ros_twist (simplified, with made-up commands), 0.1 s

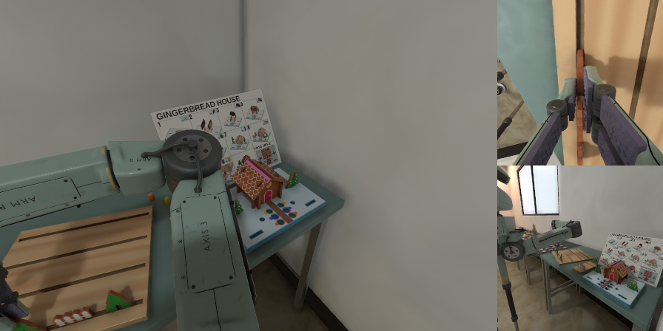R 509 355 87, 0 0 -100, 100 6 0, 7. Base. Camera 242 -20 539, 80 -19 -57, -23 -97 0

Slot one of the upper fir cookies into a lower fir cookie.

twist: {linear: {x: 0.021, y: -0.025, z: 0.173}, angular: {x: 0.00, y: 0.00, z: -0.22}}
gripper: {position: 0.000}
cmd_vel: {linear: {x: 0.000, y: 0.000}, angular: {z: 0.00}}
